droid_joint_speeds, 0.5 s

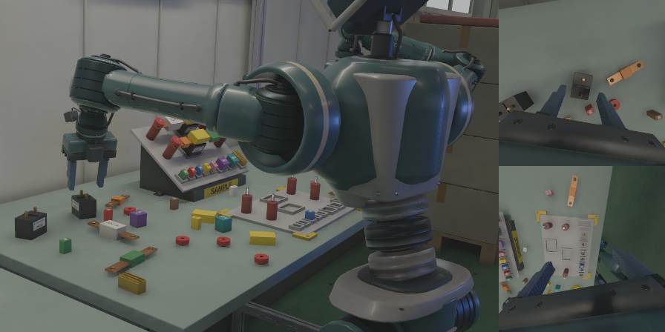R joints 118 73 -93 120 -71 106 -72, 348 -315 261, 0 0 -100, -85 -53 0, 110. L joints 97 35 -112 69 -84 62 25, 627 251 83, 26 -4 -97, -15 -99 0, 58. Torso joints 371. Base. Camera -612 906 480, 71 -67 -24, -67 -74 7

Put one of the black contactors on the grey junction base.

[0.00, 0.00, 0.00, 0.00, 0.00, 0.00, 0.00, 0.00, -0.05, -0.02, -0.01, -0.04, -0.01, -0.04, 0.02, 0.47, 0.000, 0.000, 0.000, 0.000]
